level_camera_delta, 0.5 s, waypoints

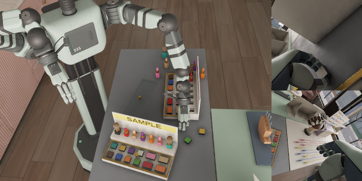R -311 671 657, 0 100 0, 53 0 -85, 81, tips 13 -10 103, 18 89 104, 3 90 105, -11 90 102. L 112 1104 790, 1 100 0, 4 0 100, 24, tips 13 -20 104, 20 -58 105, 5 -57 105, -8 -33 54. Base. Camera 1120, -8 72 69, 99 10 0

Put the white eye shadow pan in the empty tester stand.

R500500500500500500500 L500445519500502500485t501489498i499506499m500507498r500500496 B500500500
